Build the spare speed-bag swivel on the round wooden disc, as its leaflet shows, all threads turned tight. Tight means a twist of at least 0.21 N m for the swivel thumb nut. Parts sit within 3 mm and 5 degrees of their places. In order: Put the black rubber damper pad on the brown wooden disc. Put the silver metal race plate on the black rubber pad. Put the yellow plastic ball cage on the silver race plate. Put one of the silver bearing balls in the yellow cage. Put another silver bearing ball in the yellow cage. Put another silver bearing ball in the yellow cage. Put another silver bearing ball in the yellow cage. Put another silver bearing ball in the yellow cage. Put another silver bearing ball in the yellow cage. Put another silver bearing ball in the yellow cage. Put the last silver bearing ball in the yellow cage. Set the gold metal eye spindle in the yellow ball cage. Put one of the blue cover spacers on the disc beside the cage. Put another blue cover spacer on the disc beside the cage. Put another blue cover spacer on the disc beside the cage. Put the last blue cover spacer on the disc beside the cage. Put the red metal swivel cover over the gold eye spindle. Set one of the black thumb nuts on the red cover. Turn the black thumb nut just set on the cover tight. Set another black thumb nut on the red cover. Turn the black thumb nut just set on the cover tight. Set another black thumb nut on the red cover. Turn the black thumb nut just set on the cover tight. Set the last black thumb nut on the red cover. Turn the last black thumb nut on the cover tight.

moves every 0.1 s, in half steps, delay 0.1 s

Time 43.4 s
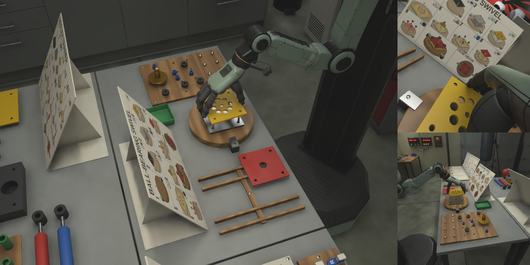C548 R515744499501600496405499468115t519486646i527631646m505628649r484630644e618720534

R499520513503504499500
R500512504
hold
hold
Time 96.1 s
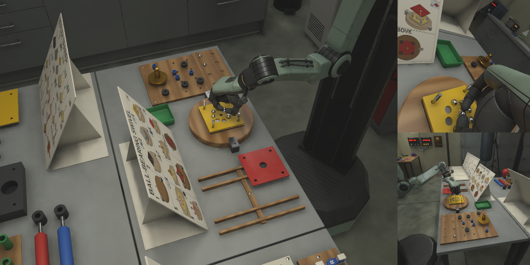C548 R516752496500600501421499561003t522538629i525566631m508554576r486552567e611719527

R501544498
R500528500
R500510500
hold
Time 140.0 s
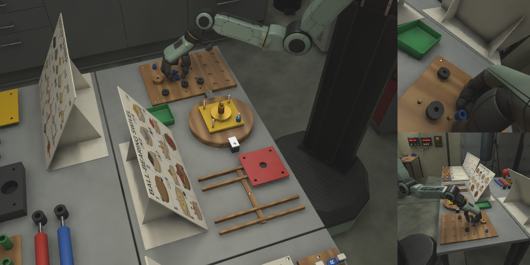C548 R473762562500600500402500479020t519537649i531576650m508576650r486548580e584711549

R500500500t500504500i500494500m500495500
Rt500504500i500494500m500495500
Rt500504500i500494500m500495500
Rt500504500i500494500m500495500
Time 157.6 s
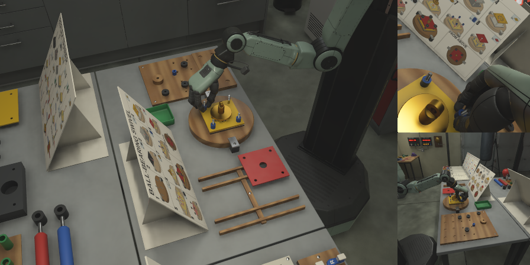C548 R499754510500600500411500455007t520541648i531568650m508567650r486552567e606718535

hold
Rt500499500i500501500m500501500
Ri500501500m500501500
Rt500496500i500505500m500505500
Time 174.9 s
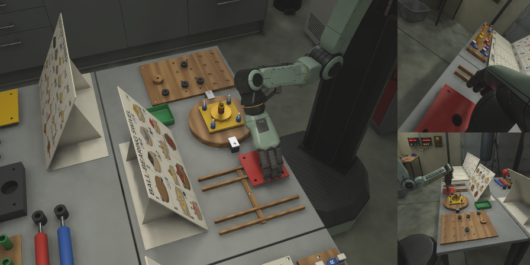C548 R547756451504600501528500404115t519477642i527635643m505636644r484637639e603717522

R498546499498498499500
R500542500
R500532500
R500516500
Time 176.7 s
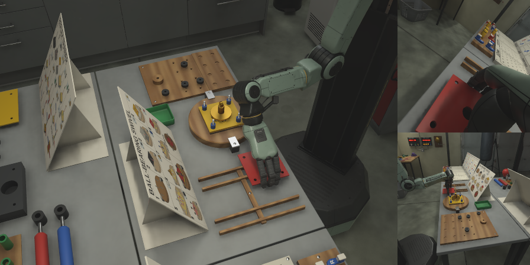C548 R547766451504600500529499404115t519488646i527632644m506630646r484631643e604717523

Rt501529503r500494502
Rt500528503i500483504
hold
Rt500531504i499482505r501493502
R500504500
R500494500
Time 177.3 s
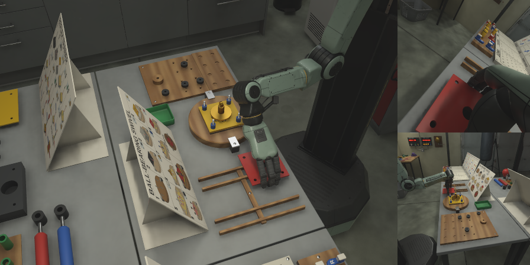C548 R547766451504600500529499404115t519488646i527632644m506630646r484631643e604717523

R500478500
R500452500
R499432502
R498414506500504500500
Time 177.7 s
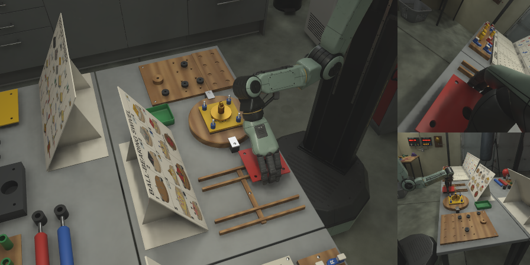C548 R547757451504600501529499404115t520488647i527632644m505629646r484631643e603717522

R494404510500512500500
R484422524500522500500
R477444536501532498500
R474466539501536498500
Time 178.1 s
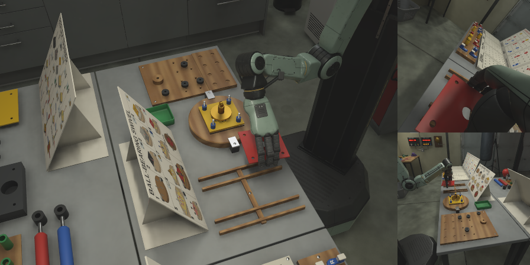C548 R544740456504600500513499401115t520488647i527632644m505629646r484631643e602717523

R474478539502536501500t498531503i500481505
R474486539502536501500
R476492540500536500500
R476496540500534500500
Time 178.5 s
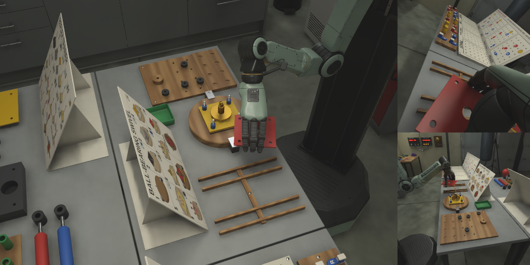C548 R538736465504600499484499401115t520488647i527632644m505630646r484631643e606718527

R474498539502534501500
R474500539502536501500
R474498539500536500500
R476498540500536500500
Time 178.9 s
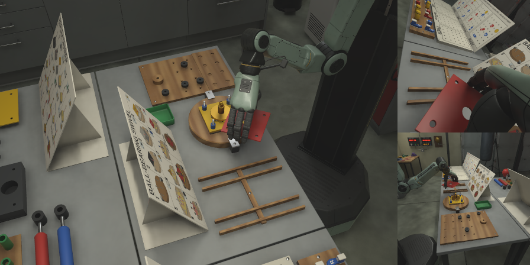C548 R532736474504600498458500409115t520488647i527632644m505630646r484631643e610719531

R476498540502536501500
R476500540502536501500
R476500540501534503500t497530502i501480505
R474498539501534503500
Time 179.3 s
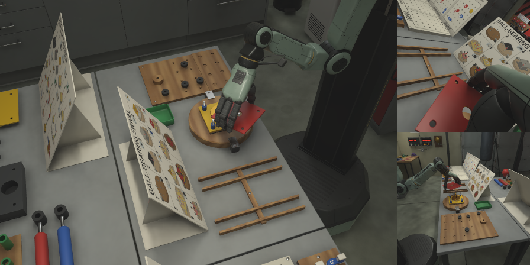C548 R526736483503600497434500425115t520488647i527632644m505630646r484631643e614720533

R474498539502536501500
R476500540500536500500
R476500540500536500500
R474498539502536501500
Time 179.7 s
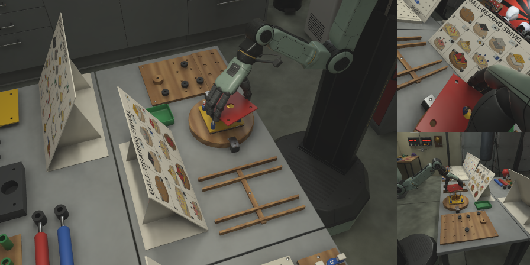C548 R521737492502600496416500446115t520489647i528633644m506630646r484632643e616720534

R477500538502534501500
R479506532502530501500
R483512528501524503500
R489518517501514503500
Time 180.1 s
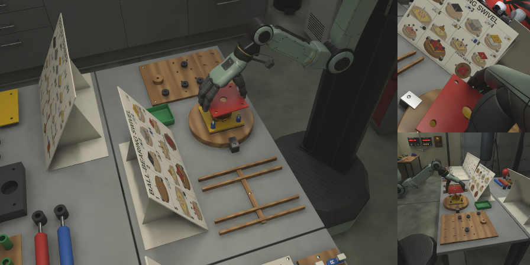C548 R516738499501600496405500467115t520489647i528633644m506630646r484632643e617720534

R494522509502508501500
R499514504
Rt496528502i500478505m500491501r500491502
hold
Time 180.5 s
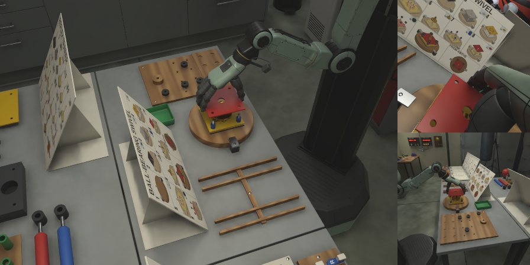C548 R515741501501600497404500471115t520489647i528633644m506630646r484632643e618720534

hold
R502500501
R504504501502498501500
R502508501
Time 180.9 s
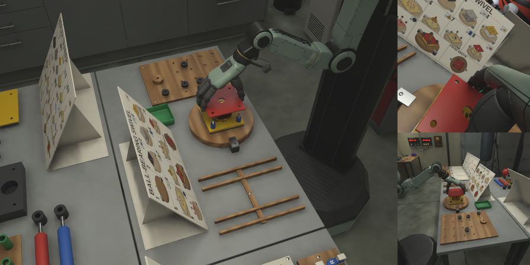C548 R515742501501600497405500470115t519489647i528632644m506630646r484631643e618720535

R502510501
R500510500
R500510500499500502500
R500510500
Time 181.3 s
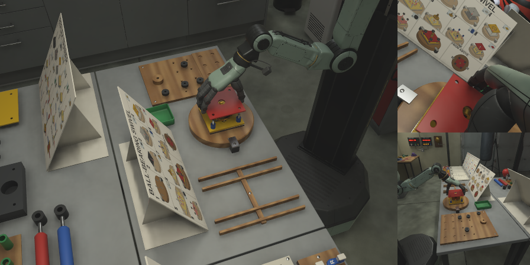C548 R515744501500600497405499470115t519489647i528632644m506630646r484631643e620720535

R502508501
R500508500
R500510500
R500510500
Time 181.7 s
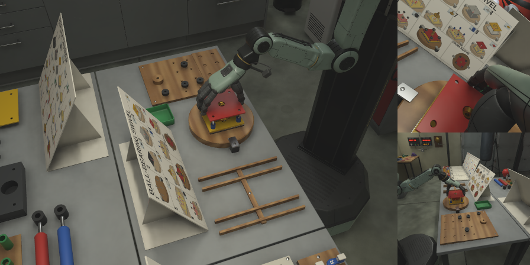C548 R515747501500600497405499470115t519489647i528632644m506630646r484631643e621720535

R500510500
R500508500t498527503r500492502
R502508501
R502510501
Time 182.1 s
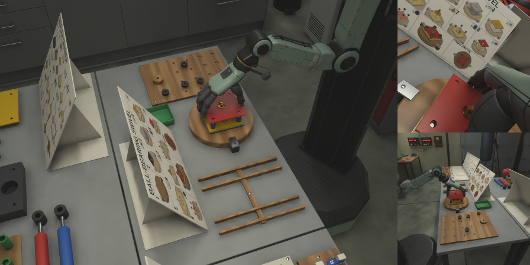C548 R515749501500600497405499470115t519488647i528632644m506630646r484631643e622720535

R500510500
R500510500
R500510500
R500510500
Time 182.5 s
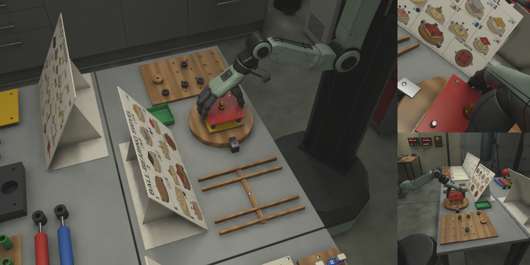C548 R515752501500600497405499470115t519488646i528631644m506629646r484631643e623720536

R500508500
R502508501
R502510501
R500508500
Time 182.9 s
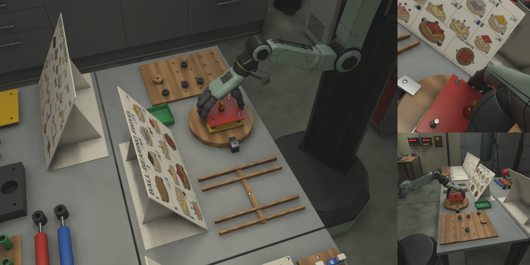C548 R515754501500600497405499470115t519488646i528631644m506629646r484631643e623720536

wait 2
R500502500t499520503i499485504m500494501r500495502
Rt500507502i500495502m500498501r500498501
Rt500499500i500501500m500501500r500501500
Rm500501499r500501499
Rt500501500i500501499m500501499r500501499
Rt500501500m500501499r500501499
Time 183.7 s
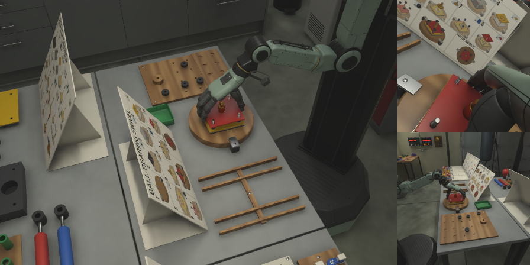C548 R515755501500600497405499470115t519485646i528634643m506631645r484632642e623720536

Rt500499499i500502498m500503498r500503498
Rt500498498i500502498m500503498
Ri500502498
Rt500497498i500502499r500502499
R500496500t500494498i500502500m500501501
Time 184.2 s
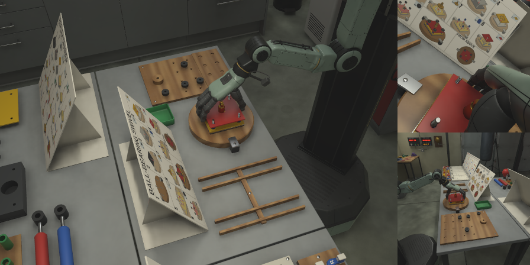C548 R515755501500600497405499470115t519483644i528636641m506634643r484635640e623720536

R500482500
R500464500t501496498m500501500
R500442500i500499501m500501500
R500426500
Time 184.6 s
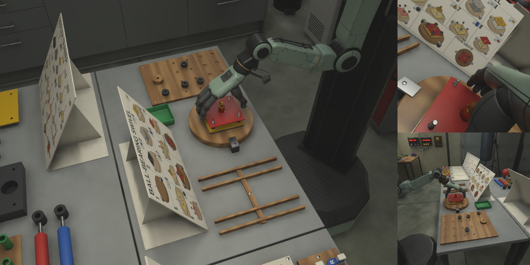C548 R515749501500600497405499470115t519478642i528637641m506635644r484636640e621720535

R500434500t500499500i500498502
R500456500
R498478499i500499501
hold
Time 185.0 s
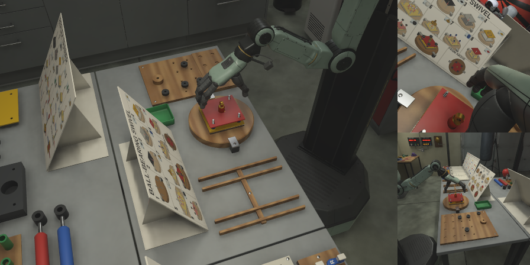C548 R515737501499600497405499470115t520476641i528636643m506636644r484636640e617720534

R500498500
hold
hold
Rt500501501i500499501r500499500
Rt500504503i501495503m501497502r500474503
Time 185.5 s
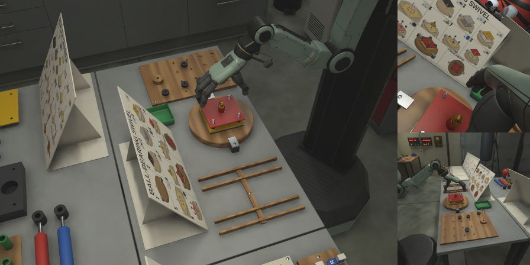C548 R515736501500600497405499470115t520476642i528636643m506636644r484636640e616720534

Rt500508505i502490506m502493504r501431487
Rt500511505i503488506m502491505r502418454
Rt500507503i502494503m502493504r502444443
Rm501496502r502479455
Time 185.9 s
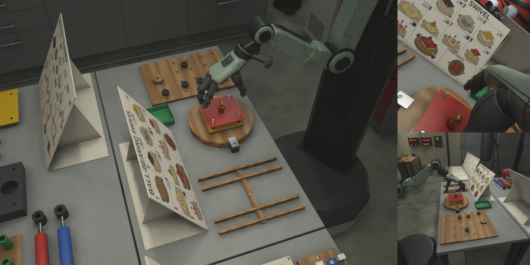C548 R515736501500600497405499470115t520486647i530625649m508628649r485551600e616720534

hold
Rr501499492
R499500502t500507501i500498500m500498500
R491500505500496500500t500510501i500495501m500494500
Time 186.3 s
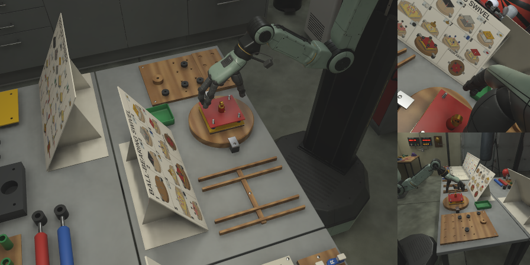C548 R515736501500600497405499470115t519488648i530625649m508626650r487548580e616720534

R482500512500492500500t500513501i500492500m500491500
R470500523500488500500t500511500i501493499m500490500
R459500529502484501500t500511500i501494498m500489500
R450500534502480501500t500511500i500493499m500489500
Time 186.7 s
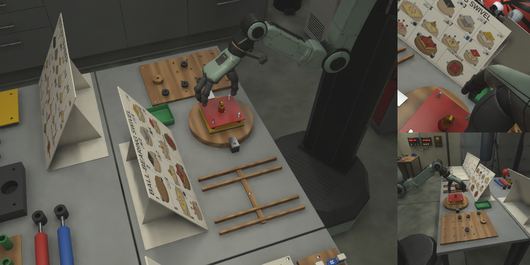C548 R509736506500600498408499461091t520503648i531613650m508614650r487548579e610719534

R447500537500478500500t500511500i500492500m500489500
R446498539500478500500t500511500i500490500m500489500
R445498541500478500500t500511500i500490500m500489500
R445500541502478501500t500510500i500489500m500489500
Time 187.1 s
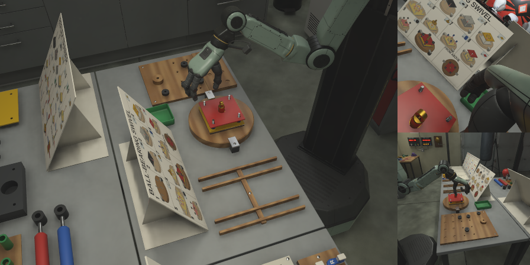C548 R497736514501600498416500445065t520517648i531602650m508600650r487548579e597716536

R446500539502478501500t500509500i500489500m500489500
R446498539500478500500t500507500i500489500m500489500
R446498539499478502500t500501500i500495500m500495500
R446500539501478503500t500501500i500495500m500496500
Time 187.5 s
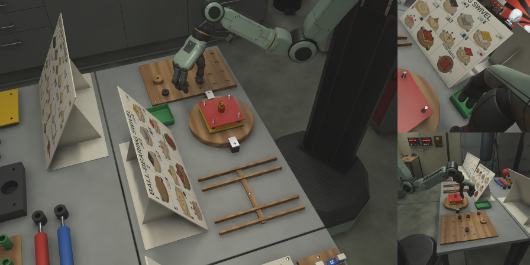C548 R485736523501600498427500431043t520526649i531589650m508587650r487548579e582710541

R446500539502480501500i500499500m500499500
R446502539500480500500t501510498i499495499m500495498r500501498
R447504537499478502500t500501500i500498500m500499500r500501500
R447512537501478503500t500505500i500497500m500497500
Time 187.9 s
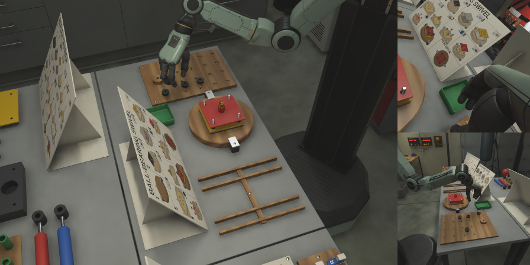C548 R472737532501600499440500420035t520530648i530585649m508584649r487549578e568702546

R451522537502480501500t499496501i501500501m500502501r500500501
R458534531502484501500
R468546522501488503500i500501500
R482552514501492503500
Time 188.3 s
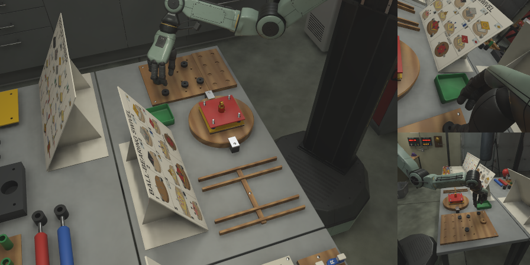C548 R463745539501600499452500413039t519527649i531585650m508586650r487549579e557692551

R493552508
R497540501
R500526500
R501512498
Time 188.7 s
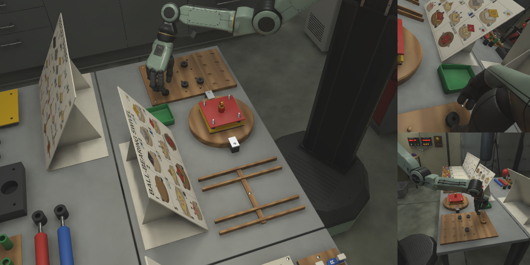C548 R462754540501600500453500412040t519527649i531586650m508586650r487549579e555690552

hold
hold
R500500500
hold
R500502500
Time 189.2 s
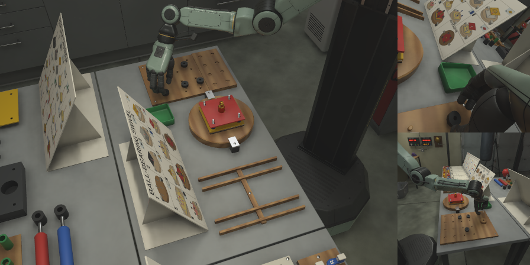C548 R462754540500600500453500412040t519527649i531586650m508586650r487549579e555690552

R500514500
R500526500
R501530498
R503528499
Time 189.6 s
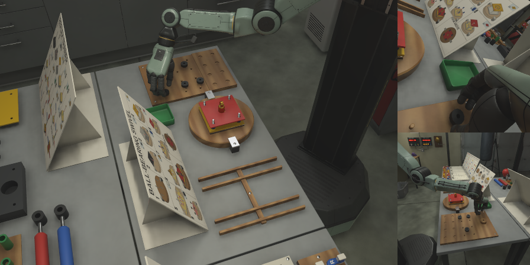C548 R462759540501600500453500412040t519527649i531586650m508586650r487549579e554689552

R500518500
hold
hold
hold
R502500501500498500500t500502500i500499500m500499500
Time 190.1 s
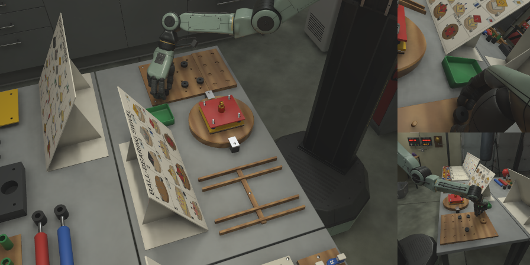C548 R462762540500600500453500412040t519527649i531586650m508586650r487549579e554689552

Rt500505500i500495500m500496500
hold
Rt500504500i500495500m500496500
Rt500504500i500495500m500496500
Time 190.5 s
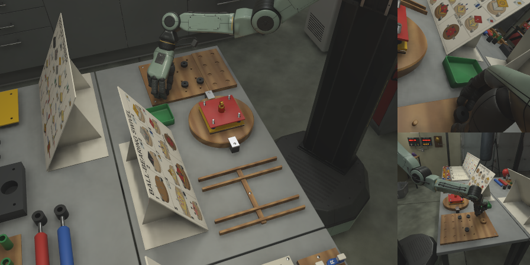C548 R462762540500600500453500411031t519531649i531581650m508582650r487549579e554689552

Ri500495500m500496500
Rt500504500i500495500m500496500
Rt500504500i500495500m500496500
Rt500499500i500498500m500495500
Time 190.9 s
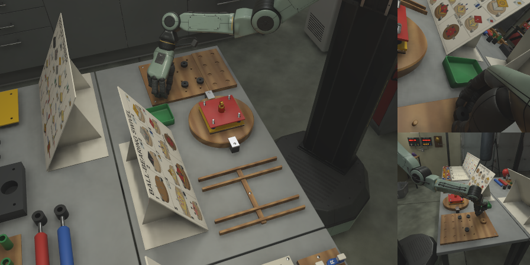C548 R462762540500600500453500412023t519534649i531576650m508578650r487549579e554689552

Rt500502499m500499499
Rt501508498i499497499m500498499r500500498
Rt501513497i499496499m500498499r500500496
R500496500t501509498i499497499
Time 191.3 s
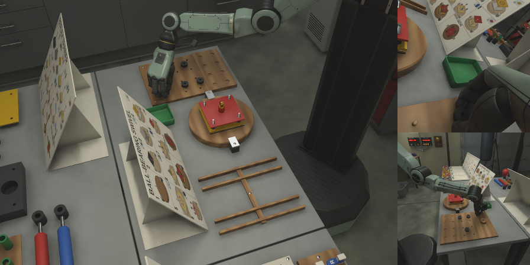C548 R462762540500600500453500412022t520535648i531575650m508577650r487549578e554689552

R501484498t501509498i499495498m500496498r500500497
R501466498m500495498r500500497
R503442499r500500497
R506424496t501510498r500500497
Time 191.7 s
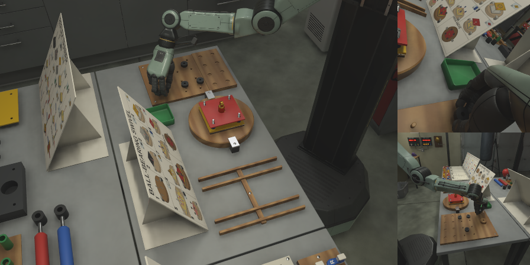C548 R462756540500600500453500412021t520536648i530575650m508577649r487549574e555690551

R520424486i500494499r500501497
R533432476t501512497m500494498r500501497
R549446468r500501497
R564462456r500501497
